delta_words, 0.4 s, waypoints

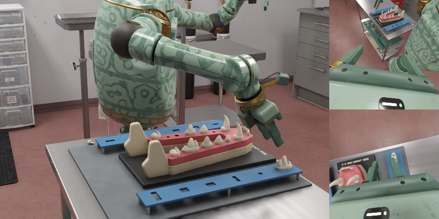R 268 424 1030, 49 84 23, 40 2 -92, 35. L 329 189 1780, -21 54 -81, -95 8 30, 110. Base. Camera 531, 0 32 95, 100 -1 0

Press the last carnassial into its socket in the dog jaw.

R right 23 down 18 near 27 tipnear 2 tipleft 3 L right 0 B500500500
